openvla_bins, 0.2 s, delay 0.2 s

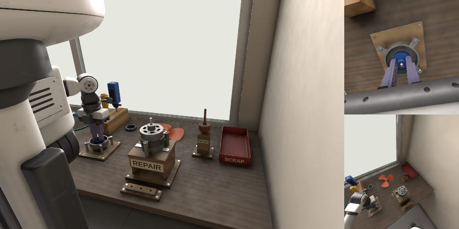R -303 91 809, 3 91 40, 95 10 -28, 19. Base. Camera 471, -3 -91 -41

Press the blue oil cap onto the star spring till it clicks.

128 128 128 128 128 128 85 128 128 128
